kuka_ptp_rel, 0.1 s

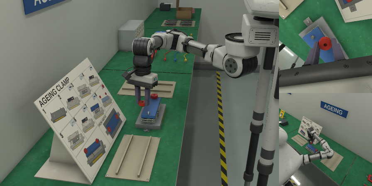R joints 42 93 -77 124 -81 99 -167, 608 136 96, 0 0 -100, 94 -34 0, 30. Torso joints 552. Base. Camera 361 1310 657, 20 -89 -40, -98 -21 -2

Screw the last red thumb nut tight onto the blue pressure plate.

PTP_REL {A1 -0.73, A2 -0.16, A3 -0.18, A4 0.98, A5 -0.11, A6 -0.21, A7 -0.54}
GRIP(18.8)
